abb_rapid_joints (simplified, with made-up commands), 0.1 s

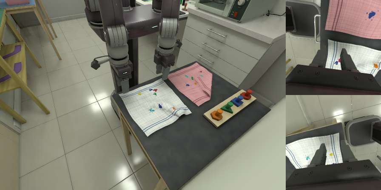R joints 10 21 35 111 0 12 -96, 365 -242 847, 2 0 -100, -100 6 -2, 44. L joints -35 26 42 86 -1 26 -58, 373 -32 834, 1 0 -100, 100 -7 1, 44. Torso joints 693. Base. Camera 762 -395 1256, -56 37 -74, 53 85 2
T_ROB_R: MoveAbsJ [9.8,20.6,34.6,111.3,0.1,12.0,-96.3], v10, fine, tool0;
T_ROB_R: g_MoveTo 43.7;
T_ROB_L: MoveAbsJ [-35.4,25.8,42.4,85.6,-1.1,25.9,-57.6], v10, fine, tool0;
T_ROB_L: g_MoveTo 43.6;
Set_torso [692.6];
Set_base [0.0,0.0,0.0];

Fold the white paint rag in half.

T_ROB_R: MoveAbsJ [9.8,24.7,37.4,109.4,1.5,6.7,-97.1], v200, fine, tool0;
T_ROB_L: MoveAbsJ [-35.9,30.0,43.9,83.4,-1.9,21.9,-56.9], v200, fine, tool0;
Set_base [-0.1,0.1,0.0];
